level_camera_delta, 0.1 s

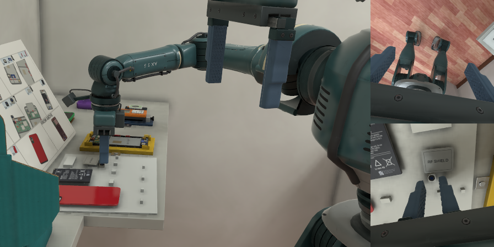R -166 387 882, 0 100 0, -16 0 99, 22. L 73 99 468, 0 100 0, -45 0 90, 110. Camera 421, 2 31 95, 100 -8 0

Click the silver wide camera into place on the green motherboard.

R500501500 L500500500
